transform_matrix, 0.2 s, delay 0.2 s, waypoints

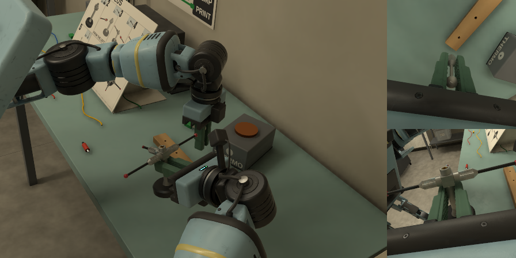R 532 -43 228, -41 87 -28, 90 43 0, 12. L 668 101 150, 2 -2 -100, 78 63 0, 13. Base. Camera 326 -667 779, 31 75 -58, 94 -33 8
right matrix: -0.124 0.902 -0.413 0.532 0.247 0.431 0.868 -0.043 0.961 0.005 -0.276 0.228; gripper: 0.012
left matrix: -0.629 0.777 0.016 0.668 0.777 0.629 -0.018 0.101 -0.024 0.001 -1.000 0.150; gripper: 0.013
base: 0.000 0.000 0.000

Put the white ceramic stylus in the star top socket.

right matrix: -0.124 0.902 -0.413 0.533 0.247 0.431 0.868 -0.044 0.961 0.005 -0.276 0.229; gripper: 0.000
left matrix: -0.962 0.268 0.046 0.632 0.265 0.962 -0.069 0.072 -0.063 -0.054 -0.997 0.244; gripper: 0.008
base: -0.001 0.000 0.000
